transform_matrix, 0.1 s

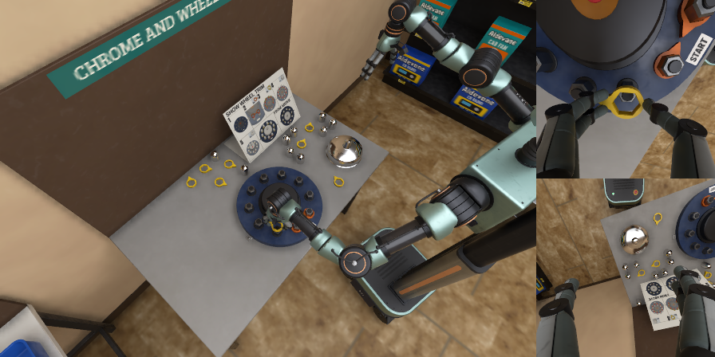R 622 -10 505, 0 0 -100, 0 100 0, 126, tips 0 -75 146, 12 74 147, -12 74 147. L 432 595 113, 0 0 -100, -85 -52 0, 46, tips 0 32 145, 12 -31 146, -12 -32 146. Base. Camera 78 886 1292, 41 -28 -87, -56 -83 0
right matrix: -1.000 0.000 -0.003 0.622 0.000 1.000 -0.002 -0.010 0.003 -0.002 -1.000 0.505; gripper: 0.126; thumb: 0.000 -0.075 0.146; index: 0.012 0.074 0.147; middle: -0.012 0.074 0.147
left matrix: 0.521 -0.854 0.001 0.432 -0.854 -0.521 0.001 0.595 0.000 -0.001 -1.000 0.113; gripper: 0.046; thumb: 0.000 0.032 0.145; index: 0.012 -0.031 0.146; middle: -0.012 -0.032 0.146
base: 0.000 0.000 0.000

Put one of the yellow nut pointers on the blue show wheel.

right matrix: -1.000 0.000 -0.004 0.623 0.000 1.000 -0.003 -0.010 0.004 -0.003 -1.000 0.504
left matrix: 0.532 -0.847 0.001 0.431 -0.847 -0.532 0.003 0.598 -0.002 -0.002 -1.000 0.108; gripper: 0.032; thumb: 0.000 0.021 0.143; index: 0.012 -0.022 0.145; middle: -0.012 -0.023 0.145
